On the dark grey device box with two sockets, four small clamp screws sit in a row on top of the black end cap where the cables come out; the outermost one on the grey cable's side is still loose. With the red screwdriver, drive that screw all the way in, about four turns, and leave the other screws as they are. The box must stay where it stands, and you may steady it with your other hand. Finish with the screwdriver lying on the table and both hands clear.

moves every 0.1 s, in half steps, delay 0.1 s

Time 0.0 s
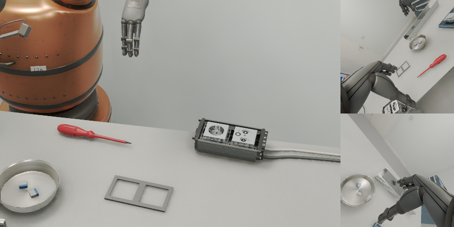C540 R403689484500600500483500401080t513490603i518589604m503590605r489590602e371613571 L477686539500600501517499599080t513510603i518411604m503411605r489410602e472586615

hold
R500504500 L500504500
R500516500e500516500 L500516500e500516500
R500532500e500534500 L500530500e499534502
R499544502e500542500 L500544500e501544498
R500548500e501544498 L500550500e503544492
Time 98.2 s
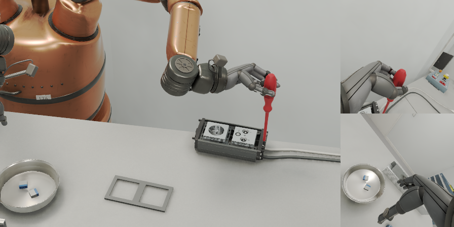C540 R403714484500600500483500401080t513490603i518589604m503590605r489590602e370639571 L557694501587530460458500409011t513478605i513445606m505463562r491466555e503670570

L503504499t500494500i501507500
Lt501487496i502514496m500500499
L501504498t503472488i505528487m500500498r500500498
Lt505460476i508538474m500500497
L502508501t505460476m500500497r500500497
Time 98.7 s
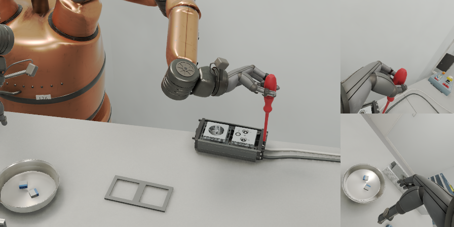C540 R403714484500600500483500401080t513490603i518589604m503590605r489590602e370639571 L558695501587529461459500409005t514474604i514450605m506463560r491466554e502671569

L502512501500502500500m500500498
L502514501500514500500t503463478i507532478m500499498r500500498
L503516499500530500500r500500498
L504516501500544500500r500500498
L506514502499554502500
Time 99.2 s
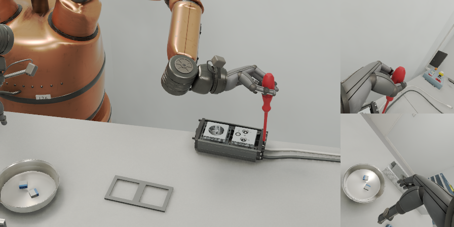C540 R403714484500600500483500401080t513490603i518589604m503590605r489590602e371639571 L558696501578528444442501419001t517471603i515454603m505460554r491466551e508666578

L506514502501562503500m500502500r500499498e538464595
L506514502502568501500
L507514500500572500500
L506514499499576502500t500464479i506530480r500499498
L503514499499578502500e520498593
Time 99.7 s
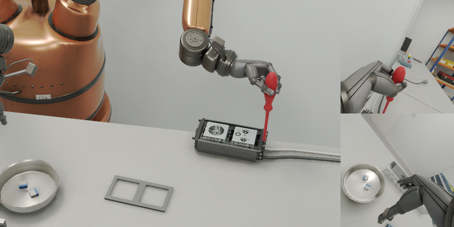C540 R403714484500600500483500401080t513490603i518589604m503590605r489590602e370639571 L558696500537529412408501462001t517471603i515455603m505460553r491465549e514657599

L503514499501578503500e525528586
L504514501501576503500
L506514502499574502500
L506514502500570500500
L506514502502562501500
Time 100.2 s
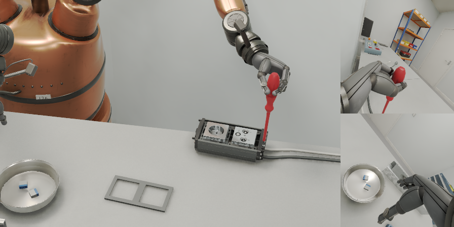C540 R403714484500600500483500401080t513490603i518589604m503590605r489590602e370639571 L557696500466529411407501536001t517471603i515455603m505460553r491464547e521670620

L504514501501552503500
L503514499499544502500
L500516500499528502500
hold
hold
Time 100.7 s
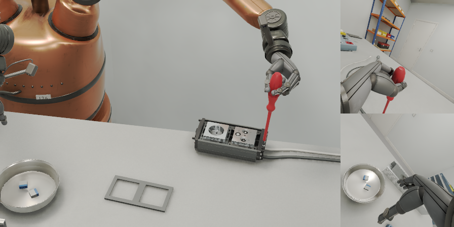C540 R403714484500600500483500401080t513490603i518589604m503590605r489590602e371639571 L557696501440529425422501563001t517471603i515455603m505460553r491464547e522682614

hold
L500508500t500468483i505526484
L500502500t499486495i502512495m500501500
L501500503502498501500t500501500i500499500m500500501
L499498504502494501500t500503500i499498500
L499496502502482501500t500504500i498496500
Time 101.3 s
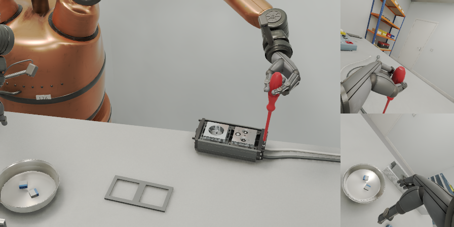C540 R403714484500600500483500401080t513490603i518589604m503590605r489590602e370639571 L557696501441529425421500561005t517474603i516452604m505460554r491464547e522680615

L497494501500468500500t500503500
L494492501500452500500t499503500i499497500r500500501
L490492501500438500500
L488492499500426500500m500501501
L492494502499420502500i500499501m500501502r500501502e458396436
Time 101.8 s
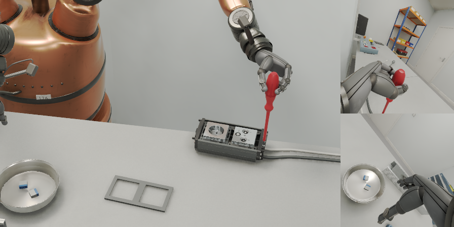C540 R403714484500600500483500401080t513490603i518589604m503590605r489590602e370639571 L557695500484529406401500517010t516477603i514448604m505460554r491464548e518659617

L494492501500414500500t499501501i500498501m500502503r500501503
L496494499502408501500t498501501i499497501m500500502r500501504e469476398
L492496497502408501500t498501501m500501504
L491500496502412501500i499497500m500501504r500501503
L490500493502418501500m500500502
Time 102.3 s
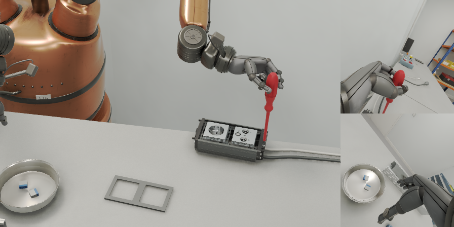C540 R403714484500600500483500401080t513490603i518589604m503590605r489590602e371639571 L558693501559529424421500439012t514479604i513445605m505462559r491466552e510654591

L491502492502428501500t499501500i500498500m500500501e469568391
L493504493502442501500m500501501r500500501
L495506497501456503500t498495500i499502501m500502503r500500502
L497504498500476500500t499495500
Li499503500
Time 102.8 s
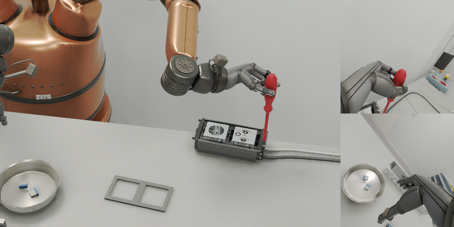C540 R403714484500600500483500401080t513490603i518589604m503590605r489590602e371639571 L557694501587530460458500409010t513477604i513444606m505464562r491466555e501667569

L503502499500498500500t500496499i501506499
L503504499t502480493i504522492m500500498r500500498
L501506498t504466483i507534482m500500497
Lt505461477i508537476r500500497
L501508498500502500500i507534477m500500497
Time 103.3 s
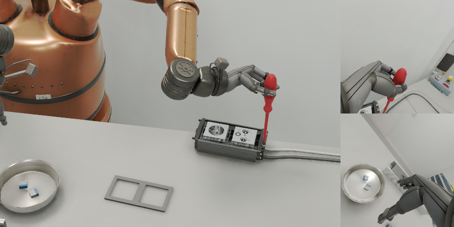C540 R403714484500600500483500401080t513490603i518589604m503590605r489590602e371639571 L558695501587530461459500409004t515473604i514449604m506463559r491466553e501668569

L501512498500504500500t504462477i507534477r500500498
L502516501500516500500i507534478m500500498r500500498
L503518502500530500500t502463478m500500498r500500498
L506516502499544502500m500500498r500500498
L506512502499554502500t500467480r500499498
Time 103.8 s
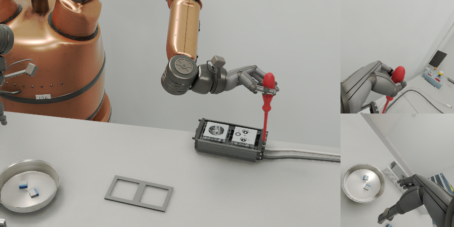C540 R403714484500600500483500401080t513490603i518589604m503590605r489590602e371639571 L558696501577528444441500419000t518470602i514452603m506462552r491466550e506663578

L506512502502562501500
L506512502502570501500r500499498e528458595
L503512502500574500500e522466596
L503512502499576502500e517476593
L504512501501578503500t498467480r500499499e521498588
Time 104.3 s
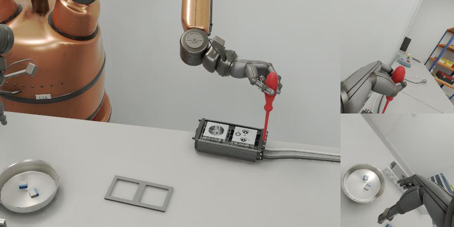C540 R403714484500600500483500401080t513490603i518589604m503590605r489590602e371639571 L558696500529528409405501470000t518470602i514452603m506462551r491465548e512652602

L504512501502578501500e528528584
L504512501502576501500e537566578
L504512501502574501500
L508514503502568501500
L508514506500560500500
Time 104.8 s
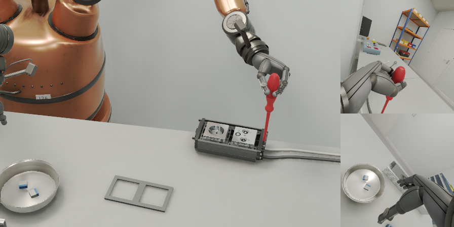C540 R403714484500600500483500401080t513490603i518589604m503590605r489590602e370639571 L557696499464529411407500537000t517470602i514452603m506461551r491464547e521670619

L507514504500552500500
L503514502502542501500
L502514501502524501500
L500514500500510500500
hold
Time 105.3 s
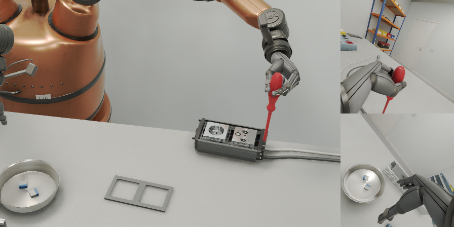C540 R403714484500600500483500401080t513490603i518589604m503590605r489590602e371639571 L557696500440529425422501563000t517470602i515453603m506461551r491464547e523684614

hold
L501508503t498472486i504526485m500501501
L501500503t498489496i501511496m500500501
L501500503502498501500t500501500i500499500
L501498503502494501500t500503500i500498500
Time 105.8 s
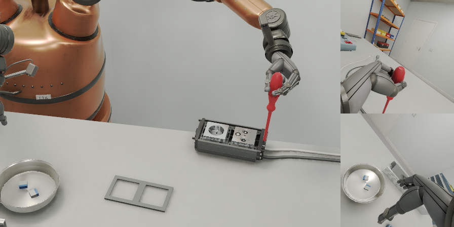C540 R403714484500600500483500401080t513490603i518589604m503590605r489590602e371639571 L557696501440529425422500563002t517471603i514451604m506461552r491464547e523684615

L501496503502482501500t500504500i500497500
L497494501500468500500
L493492500500452500500t500503500i500498500
L488492499500438500500
L488494499500426500500m500500501r500500501
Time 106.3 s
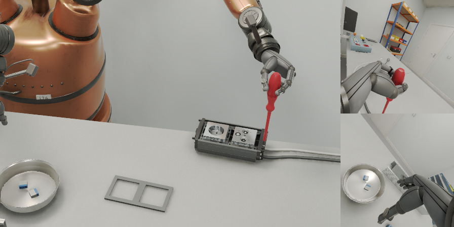C540 R403714484500600500483500401080t513490603i518589604m503590605r489590602e371639571 L557695500470529409405499531008t517476603i514447604m506461552r491464547e520665619

L492494502500418500500t499502501i500499501m500501503r500501503e437366417
L498490503500412500500t498502501i499497501m500502505r500501504
L496492502500408500500t497502501m500502506r500501504
L492494497502408501500i499497500r500501504e478518396
L490500493503412502500t498501500m500500504
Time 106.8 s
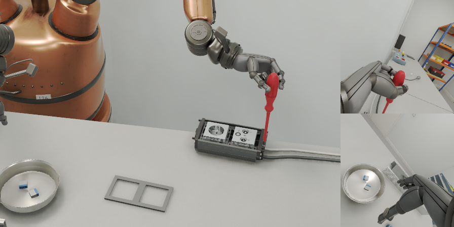C540 R403714484500600500483500401080t513490603i518589604m503590605r489590602e371639571 L558693501546528416412500452012t515478604i514444605m506464558r491465552e507647595

L490504493503420502500i499498500r500501502
L489504491502428501500m500500502r500500502
L491504492501442503500t499501501
L494506494501456503500t499497501i500503501m500500502
L497504498500476500500
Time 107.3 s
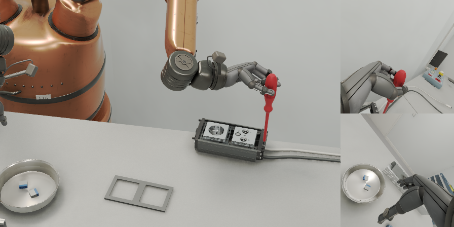C540 R403714484500600500483500401080t513490603i518589604m503590605r489590602e371639571 L558694501586530458456500410013t513479604i513442605m506464561r491466555e500662570

L498504499t499495500i500504500
L503502499t499495500i500507500
L503504499500500500500t501486496i502515495m500500499
L501504498t503471487i506530486m500500497r500500498
L501504498t505459475i509539473
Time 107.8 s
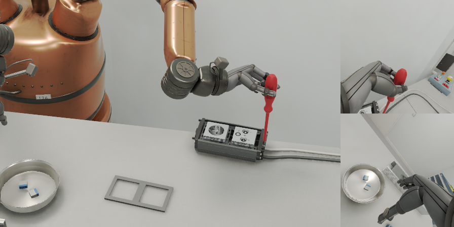C540 R403714484500600500483500401080t513490603i518589604m503590605r489590602e371639571 L558695501587529461459500409006t514475605i513449605m506464560r491466555e499664568

L501508498i508535476m500500497r500500498
L500512500500504500500t504460476i508535477m500500498r500500498
L502516501500516500500m500500498r500500498
L503518502500530500500t503462477m500500498r500500498
L504516501501544503500e534466564
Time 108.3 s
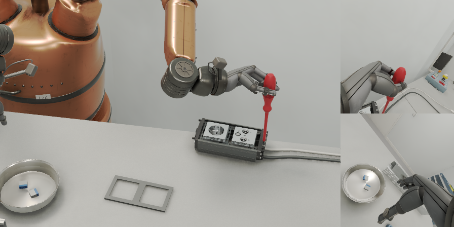C540 R403714484500600500483500401080t513490603i518589604m503590605r489590602e371639571 L558695501583528451449501414003t516472603i514450604m506462555r491466552e502661573

L504516501501554503500m500500498r500500498
L506512502500562500500t500465479
L506512502500570500500
L506512502501574503500r500499498
L503510502501576503500e519476587
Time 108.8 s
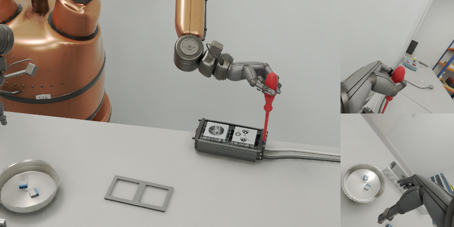C540 R403714484500600500483500401080t513490603i518589604m503590605r489590602e371639571 L558696500541529413410500457000t518469603i514452604m506461551r491466549e508648595

L503512502500578500500
L503512499500578500500
L503512499502576501500r500499499
L503514499503574502500
L507514504503568502500
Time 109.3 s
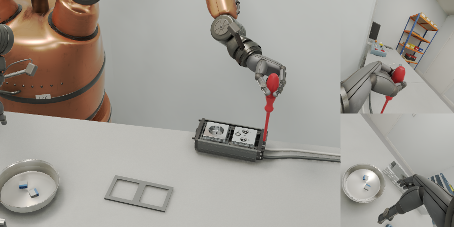C540 R403714484500600500483500401080t513490603i518589604m503590605r489590602e371639571 L556696499475529408404500527000t517470603i514452604m506461551r491464547e518660616

L513514509502560501500e537672524
L513514509500550500500e515632488
L505514503499540502500e504584462
L502514501499524502500t498466479
L499514502502510501500
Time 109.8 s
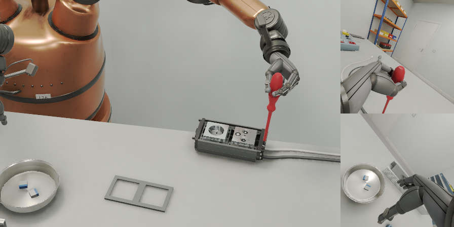C540 R403714484500600500483500401080t513490603i518589604m503590605r489590602e371639571 L557696500441529425422501562000t518469603i514452604m506461551r491464547e523689615

hold
hold
L500506500t498472485i505528483
L502500501t498488496i501512496m500500501
L501498503t500501500i500499500
L501498503500494500500t500502500i500497500
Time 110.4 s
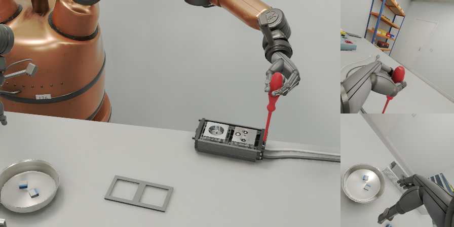C540 R403714484500600500483500401080t513490603i518589604m503590605r489590602e371639571 L557696501440529426422500563002t517471603i514451604m506461551r491464547e523688614

L501498503500480500500t501504500i501496500
L497494501502468501500t498506500i500494500m500500503r500501503
L491490499500456500500t496508501i499492501m500502505r500501504
L487492498500446500500t496505501i499495501m499501507r500501504
L490496501500438500500t497503501i499498501m500502507r500501505e447328450
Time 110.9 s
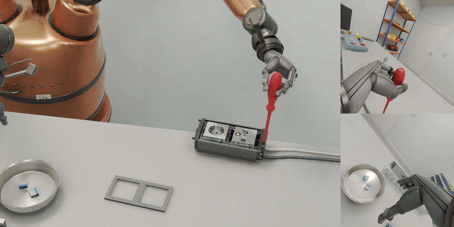C540 R403714484500600500483500401080t513490603i518589604m503590605r489590602e371639571 L557695500462529412408499539013t515478604i514443605m506462555r491465550e520665619

L496494502500432500500i499500500m500501506e432356421
L499492504500428500500i499500500m500500502r500501503
L499488502500422500500t499500500m500500502
L494492498501416498500r500500501
L491498496503414499500
